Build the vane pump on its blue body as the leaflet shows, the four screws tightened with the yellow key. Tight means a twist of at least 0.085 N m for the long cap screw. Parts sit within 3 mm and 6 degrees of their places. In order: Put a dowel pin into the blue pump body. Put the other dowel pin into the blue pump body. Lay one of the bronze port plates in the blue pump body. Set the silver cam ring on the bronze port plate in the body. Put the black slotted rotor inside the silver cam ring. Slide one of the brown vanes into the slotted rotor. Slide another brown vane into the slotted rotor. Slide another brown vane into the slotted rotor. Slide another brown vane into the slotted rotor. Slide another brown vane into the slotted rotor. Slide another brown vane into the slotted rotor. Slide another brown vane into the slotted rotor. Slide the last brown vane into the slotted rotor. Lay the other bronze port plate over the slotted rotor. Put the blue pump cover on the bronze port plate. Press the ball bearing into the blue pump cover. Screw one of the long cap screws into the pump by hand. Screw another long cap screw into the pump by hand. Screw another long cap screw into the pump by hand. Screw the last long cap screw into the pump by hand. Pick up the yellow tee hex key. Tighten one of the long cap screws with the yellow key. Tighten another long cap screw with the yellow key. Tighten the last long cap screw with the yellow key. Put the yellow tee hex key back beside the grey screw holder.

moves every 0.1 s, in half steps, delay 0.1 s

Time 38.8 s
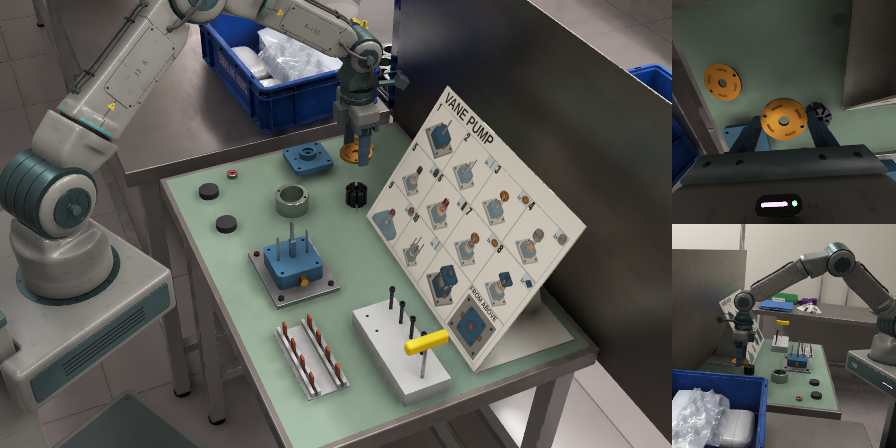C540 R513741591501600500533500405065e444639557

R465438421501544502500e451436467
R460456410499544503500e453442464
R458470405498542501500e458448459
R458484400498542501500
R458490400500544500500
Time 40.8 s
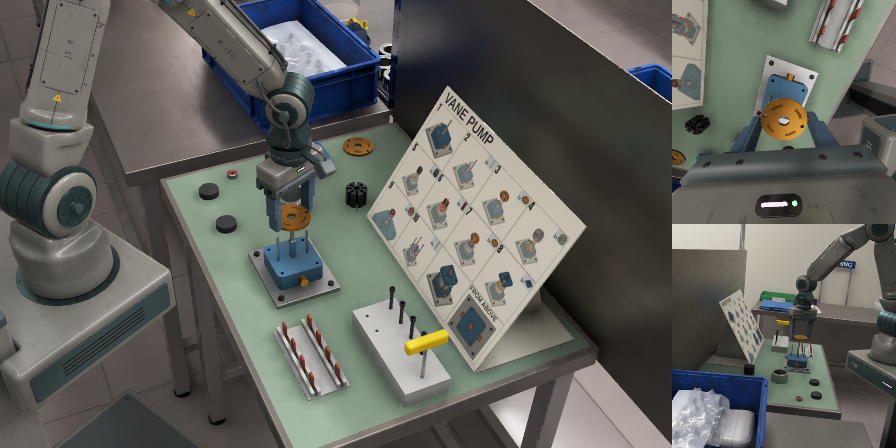C540 R484728523500600500432500427065e421609527

R499516503
R499534503499500498500
R500538500
R500530500
R500522500
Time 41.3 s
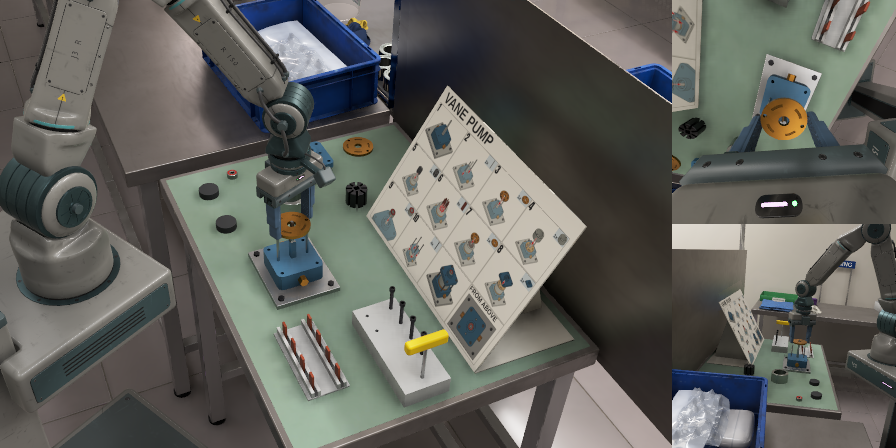C540 R484734523501600500432500427065e425611530

R500514500
R500506500
hold
R500508500
hold
R500504500
R500494500
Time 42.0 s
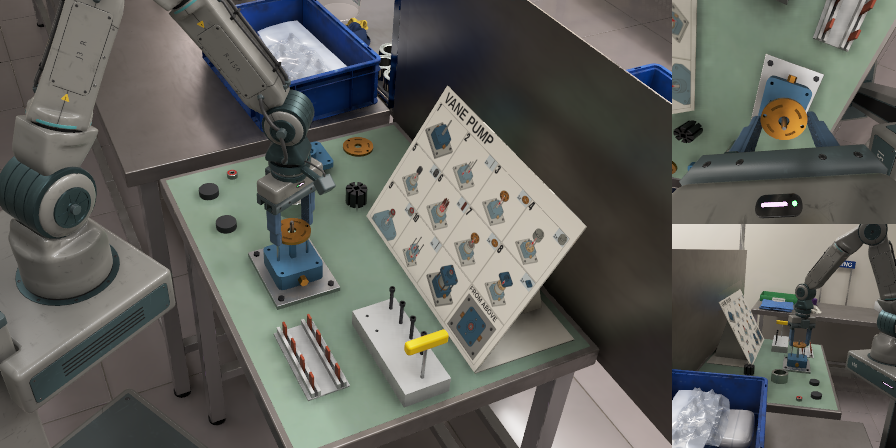C540 R484736524501600500432500427065e426612531

R500480500
R500468500
R500466500
R500474500
R500482500e487496499
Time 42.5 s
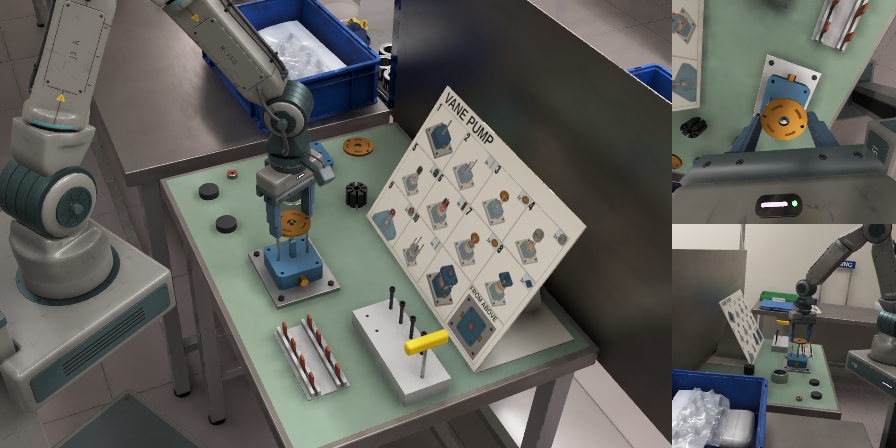C540 R484730524501600500432500427065e422609528

R500486500
R500490500
hold
hold
hold
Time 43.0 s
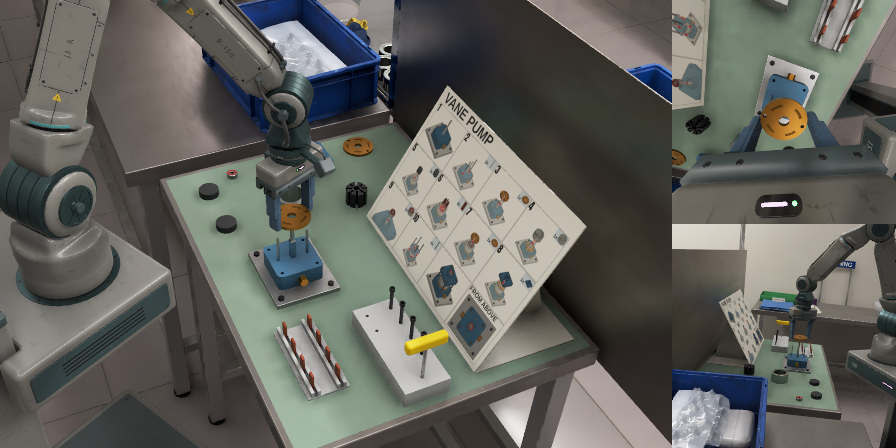C540 R484728524501600500432500427065e420609528

R500518500
R499534498501502502500
R499538498
R499530498
R500522500502500499500
